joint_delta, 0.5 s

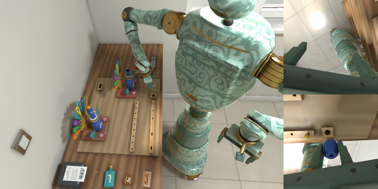R joints 26 82 -87 131 67 -62 112, 126 -322 132, -16 13 -98, -60 -80 0, 32. L joints 111 73 -110 138 126 -103 96, 291 288 387, 0 0 -100, 0 -100 0, 110. Torso joints 563. Base. Camera 709 253 1126, -39 -45 -80, -71 70 -5

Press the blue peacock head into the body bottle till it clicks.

R566679583503768483259488 B500500500
